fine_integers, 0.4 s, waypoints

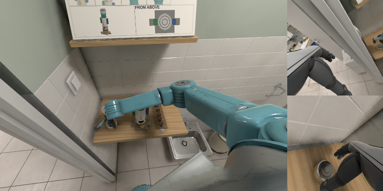R 511 -29 69, 0 0 -100, 99 14 0, 85, tips 15 -3 125, 21 96 126, 4 97 125. L 284 293 508, 0 0 -100, -100 0 0, 96, tips 15 12 123, 21 -106 124, 4 -106 125. Base. Head -28 45. Camera 126 -38 605, 62 -33 -71, -47 -88 0
51085,-2928,6912,-20557,-23753,75,8481,1523,-314,12455,2120,9643,12551,447,9691,12547,28420,29267,50848,-22205,22212,9,9600,1519,1200,12309,2118,-10566,12424,411,-10620,12530,0,0,0,-4942,7896

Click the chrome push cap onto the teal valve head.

51122,-2849,4925,-20654,-23672,46,6823,1523,786,12455,2120,8543,12551,447,8591,12547,28424,29255,50848,-22207,22214,6,9600,1519,1200,12309,2118,-10566,12424,411,-10620,12530,6,-7,-2,-4927,7879
